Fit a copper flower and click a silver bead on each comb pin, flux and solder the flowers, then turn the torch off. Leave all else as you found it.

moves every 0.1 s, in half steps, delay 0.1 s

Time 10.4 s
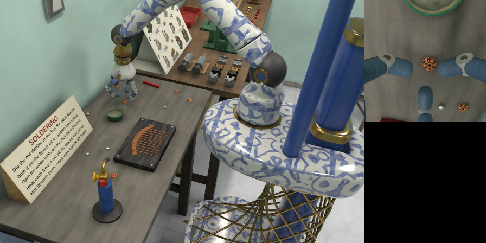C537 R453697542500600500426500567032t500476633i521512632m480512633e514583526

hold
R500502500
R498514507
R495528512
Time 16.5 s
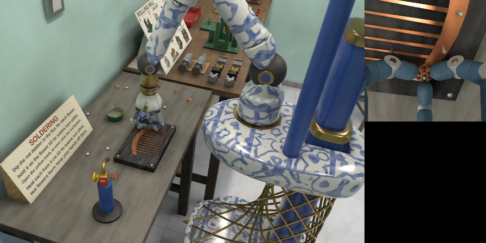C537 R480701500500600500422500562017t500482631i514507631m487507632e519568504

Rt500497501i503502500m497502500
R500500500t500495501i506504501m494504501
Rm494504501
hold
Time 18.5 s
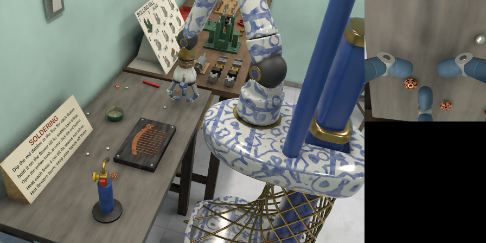C537 R512699546500600499420501560032t500476632i521512633m479512633e543564529

R520500530
R507500512
hold
hold
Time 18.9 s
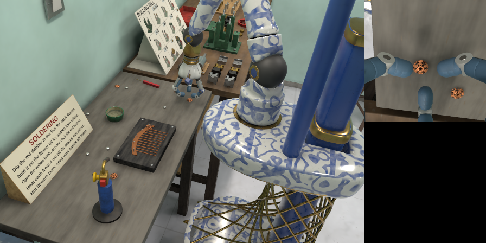C537 R516700552500600499420501560032t500476632i521512633m479512633e546565532

hold
R505510506
R509524511
R510532515
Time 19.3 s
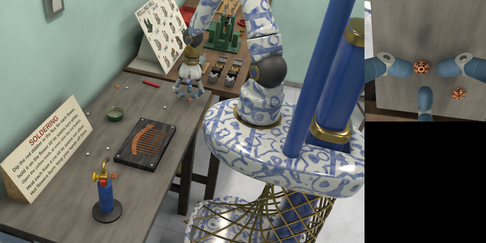C537 R516701553501600499420501560032t500476632i521512633m479512633e546565533

R507532512
R505526506
R501520502
hold
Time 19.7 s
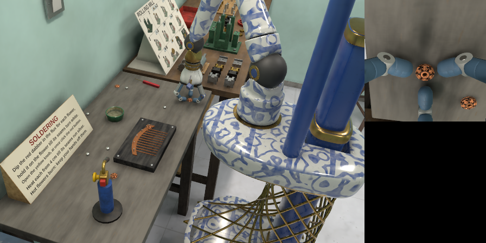C537 R518708555501600499420501560032t500476632i521512633m479512633e543570538

R500504500
hold
R500500500
Rt500503500i498499500m502499500
Rt500505500i496498500m504498500
hold
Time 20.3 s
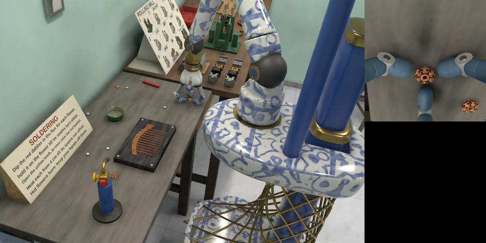C537 R518708555501600500420501560029t500478632i520511632m480512632e542570538

Rt500504500i496498500m504498500
Rt500503500i496498500m504498500
Rt500503500i496498500m503498500
Rt500503500i496498500m503498500
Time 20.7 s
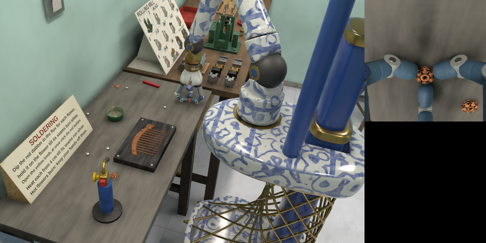C537 R518708555501600500420501560019t500483632i515509632m485509632e542570538

Rt500499500i499500500m500499500
Rt500501498i497498498m503498498
Rt500502498i496498497m504498497
R500498500t500504498m505498497
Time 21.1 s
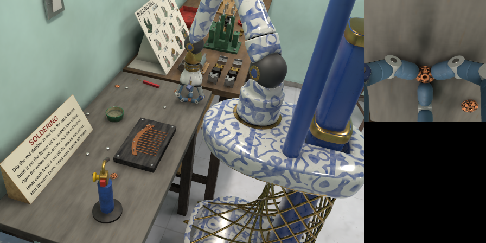C537 R518708555501600500420501560017t500483632i514508632m486508632e542570538

R499488498t500503499i496498498m504498499
R495480494m503498499
R481478471500498500500i497497498
R464480447500496500500
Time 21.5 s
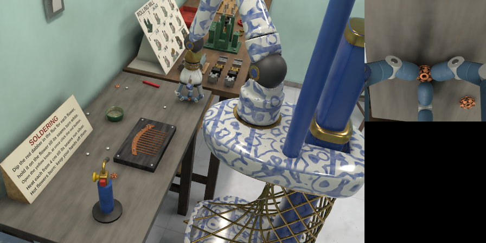C537 R517706554500600500420501560016t500483632i513508632m486508632e543569537

R450482427500494500500
R444482422500494500500
R444484419500494500500
R444484419500494500500
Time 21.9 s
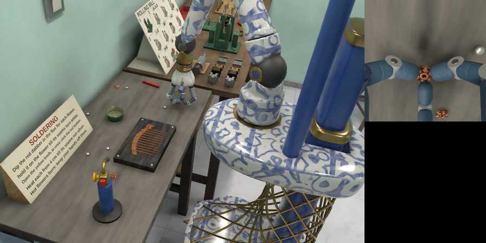C537 R506702538501600500418500557016t500483632i513508632m486508632e536565524

R444486419500494500500
R444486419500494500500e477496459
R444484419500496500500
R442484421500496500500
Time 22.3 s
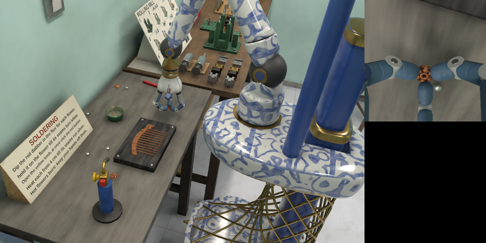C537 R494698521501600501415500553016t500483632i513508632m486508632e530564514

R442484421498494501500
R444484422498494501500
R448486424498494501500
R451488429500494500500
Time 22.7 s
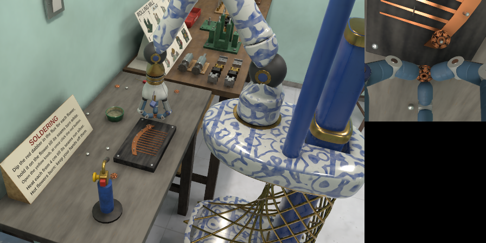C537 R481695504501600501414500550016t500483632i513508632m486508632e525565506

R462490448
R475492466
R489496483i498496498m504498497
hold
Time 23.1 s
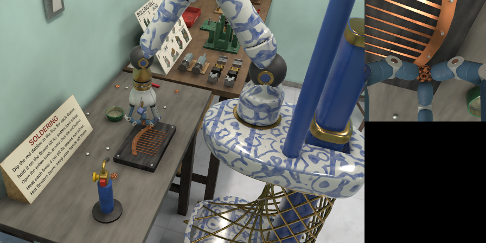C537 R474693493501600501412500548016t500483632i513508632m486508632e522566502

R500500500
hold
R500502500
R497516497
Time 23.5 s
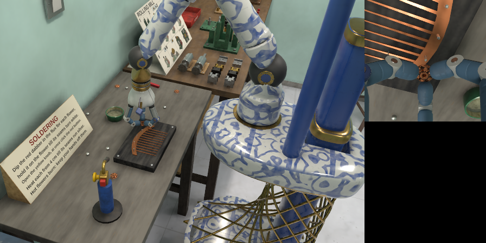C537 R474693493501600501412500548016t500483632i514506632m487508632e522566502

R498530494
R499532496
R500524497i496499498m503498498
R500520500
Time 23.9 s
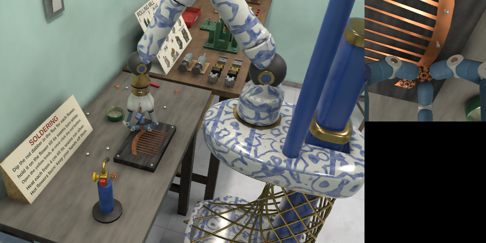C537 R474698492501600500412500548016t500483632i514506632m487508632e518568501

R500518500
R500512500
hold
hold
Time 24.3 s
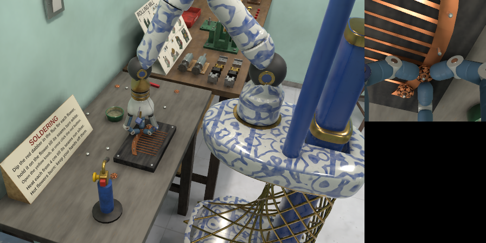C537 R474701492501600500413500548016t500483632i514507632m486508632e516570501

Rt500501500i498499500m502498499
Rt500500501i500499500m500499500
Rt500499500i501500500m499501500
Rt500498500i502501500m498501500
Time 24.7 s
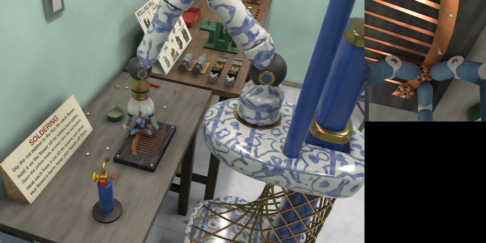C537 R474701492500600500413500548016t500483632i514507632m486508632e516570501

Rt500497500i503502500m497502500
Rt500497500i503502500m497502500
Rt500495500i505503500m495503500
hold
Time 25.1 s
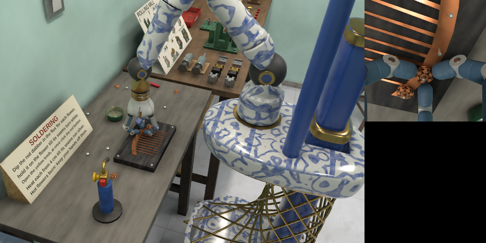C537 R474702492500600501412500548023t500480632i517509632m483510632e516571501

Ri503502500
Ri502502501
R500488500
R500468500
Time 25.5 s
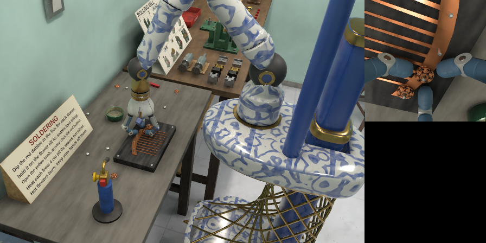C537 R474701492501600501412500548031t500476632i520512632m480512632e516570501

R498448491500496500500
R491436474500490500500
R481450448500482500500
R472486422500476500500e483510480
